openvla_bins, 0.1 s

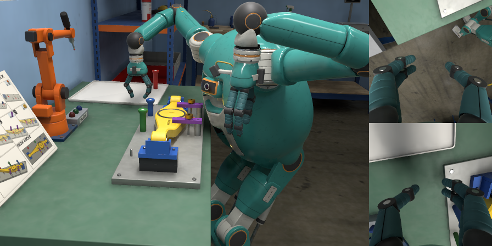R -203 -127 1662, 2 94 33, 98 4 -19, 45, tips 0 -32 146, 12 31 146, -12 31 146. L 132 0 875, -3 93 36, 47 -30 83, 59, tips 0 39 145, 12 -38 147, -12 -38 147. Base. Camera 1330, 3 -94 -34

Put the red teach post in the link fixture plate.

125 116 148 128 137 131 92 128 128 128 128 128 128 128 128 128 128 128 128 128 128 128 122 128 128 128 128 128 128 128 128 128 128 128 128
